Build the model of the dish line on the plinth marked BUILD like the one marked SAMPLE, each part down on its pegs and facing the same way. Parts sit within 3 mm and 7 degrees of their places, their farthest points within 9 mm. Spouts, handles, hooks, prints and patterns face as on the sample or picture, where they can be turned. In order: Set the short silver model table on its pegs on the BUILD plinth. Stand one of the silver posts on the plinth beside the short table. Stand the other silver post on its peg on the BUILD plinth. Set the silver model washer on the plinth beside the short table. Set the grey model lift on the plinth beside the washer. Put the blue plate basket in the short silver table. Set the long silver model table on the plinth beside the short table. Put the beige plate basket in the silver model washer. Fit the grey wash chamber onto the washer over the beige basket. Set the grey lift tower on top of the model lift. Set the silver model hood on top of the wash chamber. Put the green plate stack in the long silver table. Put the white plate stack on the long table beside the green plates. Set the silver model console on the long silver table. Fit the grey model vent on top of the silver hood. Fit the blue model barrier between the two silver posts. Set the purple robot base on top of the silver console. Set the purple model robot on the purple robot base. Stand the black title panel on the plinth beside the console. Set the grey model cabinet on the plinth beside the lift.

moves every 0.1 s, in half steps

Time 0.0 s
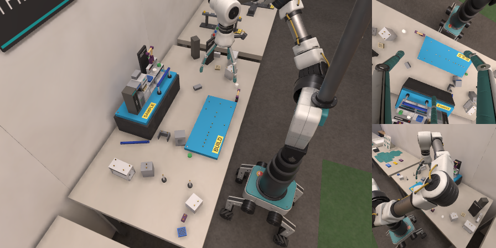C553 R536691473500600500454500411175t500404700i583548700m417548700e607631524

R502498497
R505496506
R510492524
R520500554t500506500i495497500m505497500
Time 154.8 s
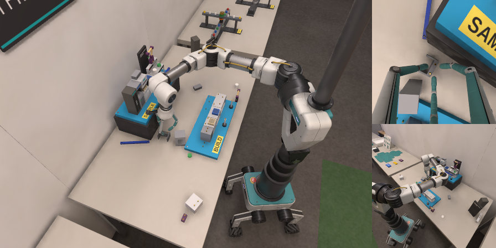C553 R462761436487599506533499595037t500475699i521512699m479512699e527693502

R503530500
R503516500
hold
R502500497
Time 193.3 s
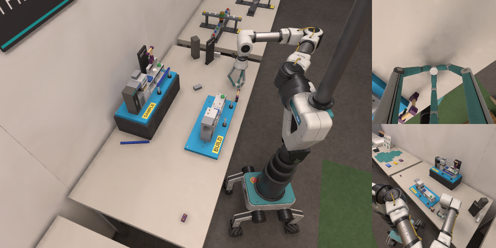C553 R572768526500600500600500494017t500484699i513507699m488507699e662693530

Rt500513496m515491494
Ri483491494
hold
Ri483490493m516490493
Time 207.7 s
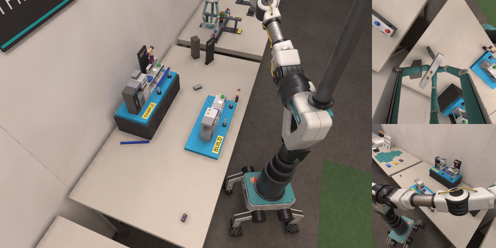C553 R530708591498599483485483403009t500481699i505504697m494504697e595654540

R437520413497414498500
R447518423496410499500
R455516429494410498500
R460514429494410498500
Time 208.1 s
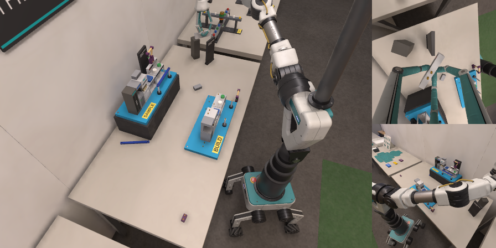C553 R520712577510598483537481409009t500481699i505504697m494504697e588651538

R462514429494410498500
R464514427493408500500
R468514428493408500500
R469516426493410500500
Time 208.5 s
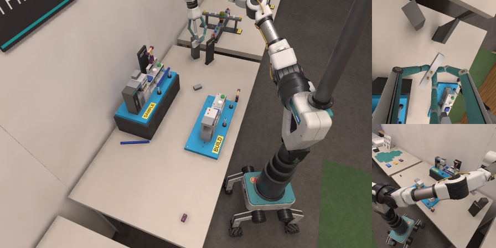C553 R513715565520597488580477444009t500481699i505504697m494504697e581648535

R472516426493410500500e473498490
R475514425491410499500e477500491
R478514425490410500500t500526490
R482514423490410500500
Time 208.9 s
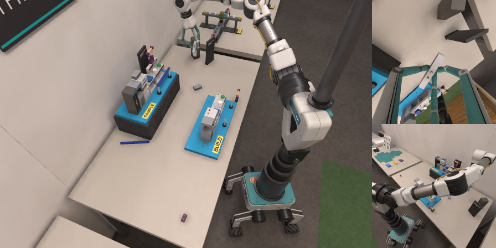C553 R509718554525597495596474490009t500481699i505504697m494504697e578646533

R487516422490410500500
R490516421490410500500
R496516420488410499500
R500516421487410501500
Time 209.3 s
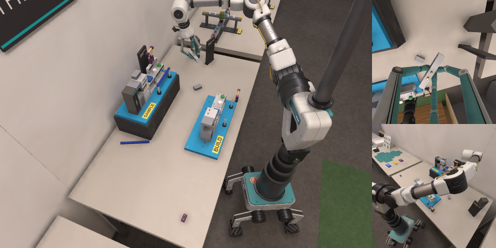C553 R506722539526597505583475551009t500481699i505504697m494504697e577644532

R507514421487410501500
R512514422487410501500
R516514423487410501500e516522516
R520516424484410501500
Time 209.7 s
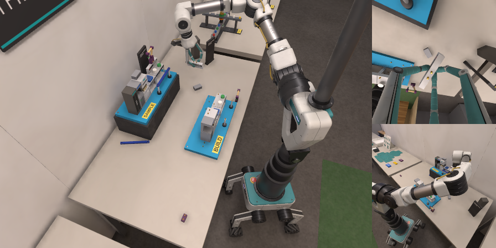C553 R507725526521597511542481589009t500481699i505504697m494504697e580645533

R525516427484410501500
R531514429484412501500
R537512431484412501500
R542512432483410500500
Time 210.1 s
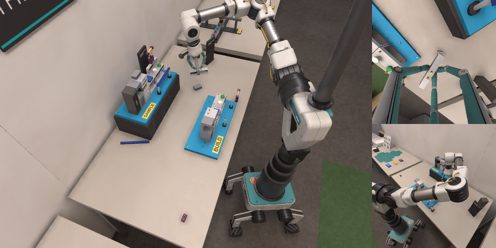C553 R511728513513598512488489599009t500481699i505504697m494504697e585650537

R545512434483410500500
R545514434483410500500
R547516431482412502500
R550520423482412502500
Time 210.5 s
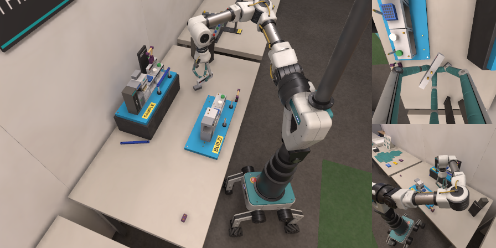C553 R518731501507599507437499577009t500481699i505504697m494504697e590659541

R559524412483418503500
R564532401486430502500e510554514
R560538406489450502500e503536507
R547538428493474500500e498520503
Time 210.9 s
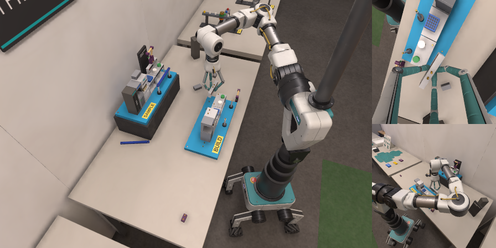C553 R527736487503600502411502545009t500481699i505504697m494504697e592666543

R527530455496490499500e497510500
R514516478e499512502
Re503512502
hold
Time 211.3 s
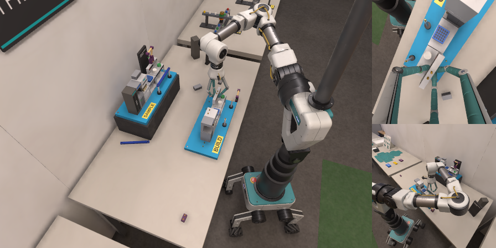C553 R532742479504600500407504538009t500481699i505504697m494504697e591665543

hold
hold
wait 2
R500498500
R499498502
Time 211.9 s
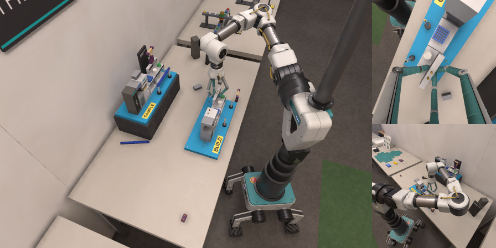C553 R532742479504600499408504538009t500481699i505504697m494504697e591666543

hold
hold
hold
R501498496
R501502496500498503500
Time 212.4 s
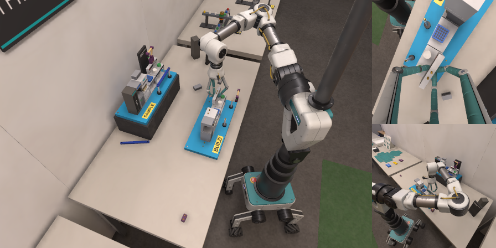C553 R532742480504600499408504538009t500481699i505504697m494504697e591666543

R501506496
R502510497500498503500
R502510497
R502512497
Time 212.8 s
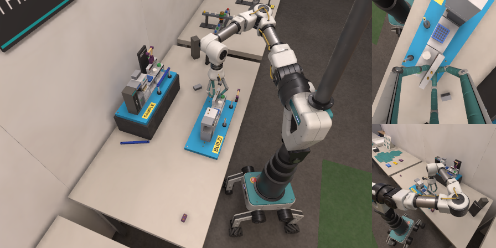C553 R532744479502600499407502537009t500481699i505504697m494504697e592667543

R502512497
R502512497
R501510498
hold
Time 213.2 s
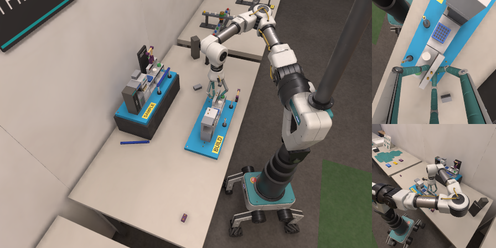C553 R532746479502600499407502537009t500481699i505504697m494504697e591667543

hold
R501502498t500523492i495487496m504487497
R501498498t500510497i498494498m501494498
Rt500499500i501500500m499500500
R501494498t500499500i501500500m499500500
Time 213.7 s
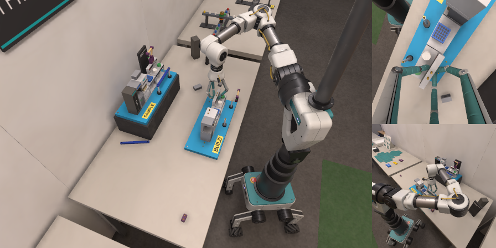C553 R532745479502600499407502537011t500480699i505505697m494505697e592668543

R502478497t500499500i502501500m498501500
R502456497t500499500i502501500m497501500
R501420498t500496500i505502500m495502500
R497396505i507503501m493503501e508486499
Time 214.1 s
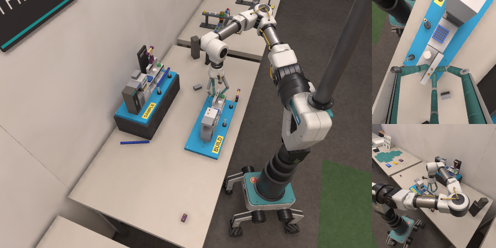C553 R532739480502600499407502537017t500477699i508507697m491506697e592666543

R482412532502512501500t500492500i513506501m488506501
R467450560500528500500t500493501i513506502m488506502
R463494569500552500500t500496500m491505501
R467520563501572498500t500501500i505502501
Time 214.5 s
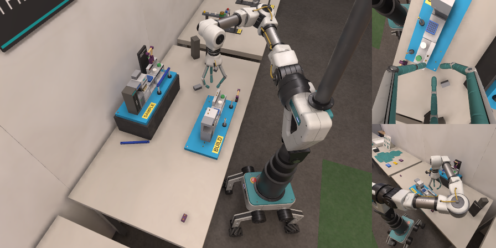C553 R527728488502600499414502551043t500469700i523513699m477513699e594668544

R474532550503584500500i502501500m498501501
R476534544503588500500
R477534542503588500500
R477532542503590500500
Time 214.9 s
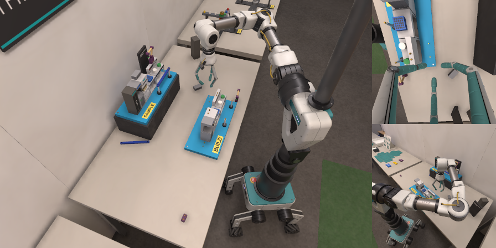C553 R522734497502600498452503587045t500471699i525514699m475514700e595673545

R478534541502590501500
R478532541502590501500
R480534542502590501500
R478532541503590500500
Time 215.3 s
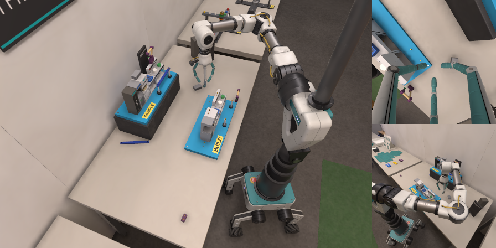C553 R518741505501600498506502600045t500471699i525514699m475514700e596679546

R479534539503590500500
R478534541504588501500
R478536541504588501500
R478538541503588500500
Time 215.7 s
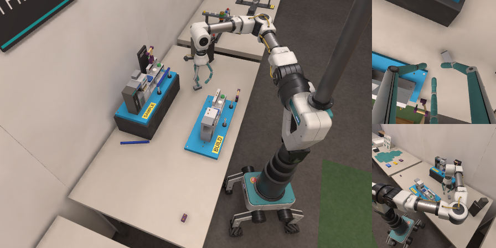C553 R514747512501600499552501585045t500471699i525514699m475514700e596680546

R475544546502584501500e497500500
R472550549503574502500e493496500
R477552542503550502500e491494499
R483544530502526501500e491492499
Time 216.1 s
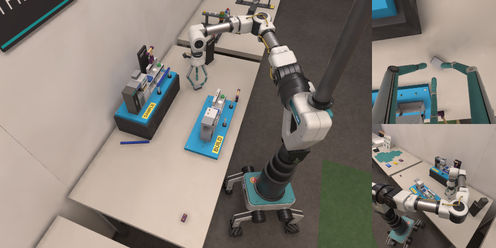C553 R509757522501600500588499547045t500471699i525514699m475514700e594678545

R492526514
hold
hold
hold
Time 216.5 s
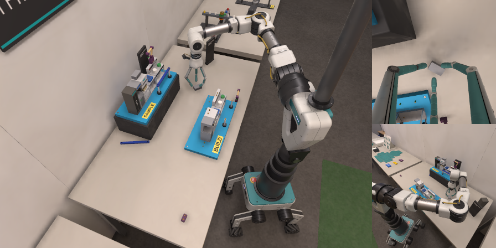C553 R507761524500600500590500544045t500471699i525514699m475514700e594677545

hold
hold
R503514495502500501500
R503530495
R503538495
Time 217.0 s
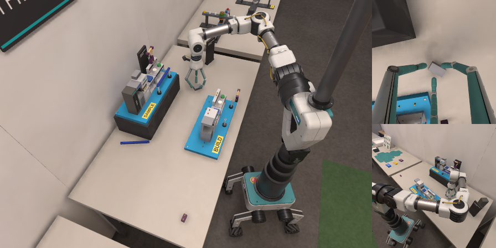C553 R508764523500600500590500544045t500471699i525514699m475514700e593677545

R504534498
R504520498
hold
hold
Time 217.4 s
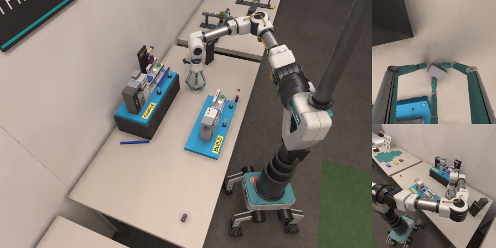C553 R508768523500600500590500544045t500471699i525514699m475514700e593677545

Rt500502500i498499500m503498500
Rt500508500i493496500m508495500
Rt500511500i490494500m510494500
Rt500510500i496498500m505497500
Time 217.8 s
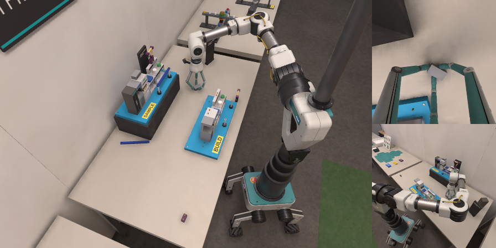C553 R508768523500600500590500544030t500480700i520510700m482510700e593677545

Rt500504500i500501500m501500499
Rt500504498i491495497m510495496
Rt500508496i482489493m518490493
Rt500514495i475486491m524487491
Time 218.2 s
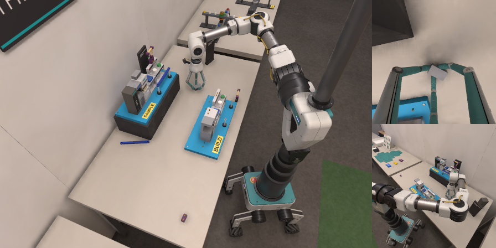C553 R508768523500600500590500544027t500482698i519510699m483509699e593677545

Ri476489492m523489492
hold
Rm523490492
Ri477489491
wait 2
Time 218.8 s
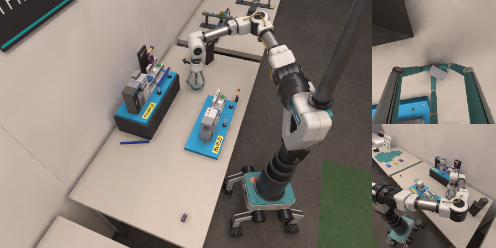C553 R508768523500600500590500544025t500483698i519509699m483508699e593677545

R503478495
R504454488
R506420467500498500500i476490491m524491491
R509398443500494500500
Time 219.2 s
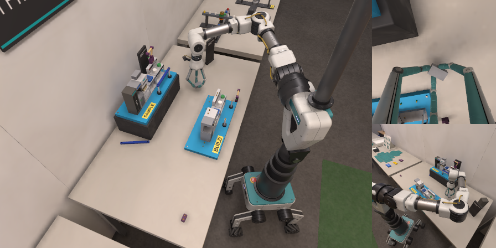C553 R508759520500600500589500545025t500483698i519510699m483509699e594677545

R513390411500484500500
R517394387501472498500e481428486
R520404369503462500500
R521416360501458498500
